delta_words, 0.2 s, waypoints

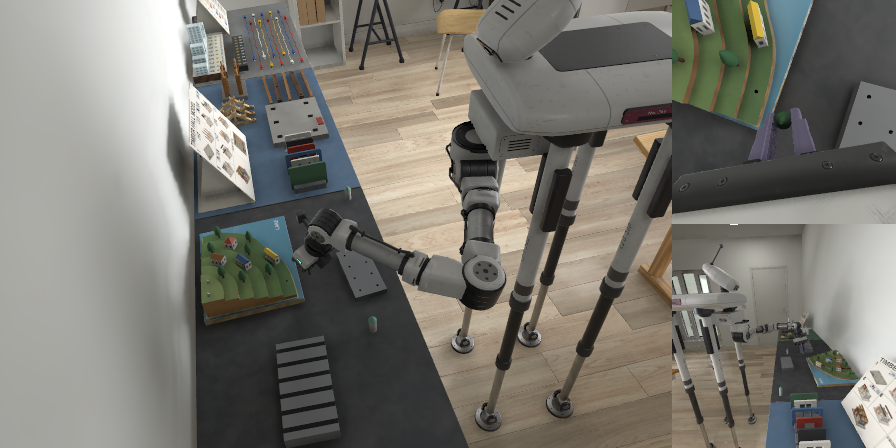R -154 989 913, -30 91 30, 70 -1 71, 18. Base. Camera 1084, -5 68 73, 100 8 0

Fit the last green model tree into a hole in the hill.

R left 66 down 14 away 4 ccw 12 close 18 B500500500
